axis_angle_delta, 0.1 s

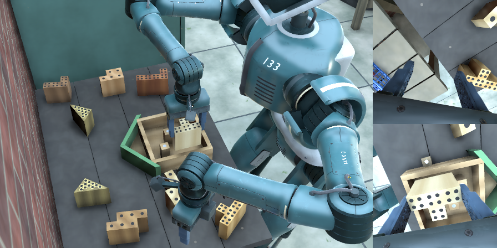R 311 -10 133, 1 1 -100, 100 0 1, 76. L 398 296 146, 1 -1 -100, -75 -66 0, 67. Base. Camera 613 875 1147, -22 -65 -73, -95 32 0

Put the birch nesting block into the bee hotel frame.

right position: 0.0 -0.4 -0.5; rotation: -0.44 0.90 0.02 0.7; gripper: 6.6
left position: 0.0 0.0 0.0
base: 0.0 0.0 0.0
